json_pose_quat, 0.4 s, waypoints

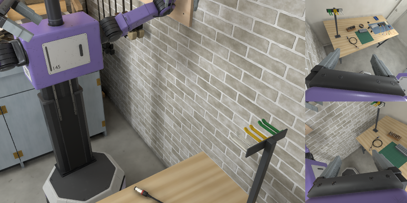R 426 -185 608, 37 66 -66, 84 -54 -8, 94. L 480 328 593, 56 -54 -62, -63 -77 10, 94. Base. Camera 1272 -377 929, -65 48 -59, 59 81 1
{"right": {"position": [0.426, -0.185, 0.608], "rotation": [0.230, -0.807, -0.419, -0.346], "gripper": 0.094}, "left": {"position": [0.480, 0.328, 0.593], "rotation": [0.188, 0.855, -0.284, 0.391], "gripper": 0.094}, "base": [0.000, 0.000, 0.000]}

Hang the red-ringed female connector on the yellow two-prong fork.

{"right": {"position": [0.425, -0.186, 0.608]}, "left": {"position": [0.481, 0.328, 0.592]}, "base": [0.040, -0.002, -0.095]}
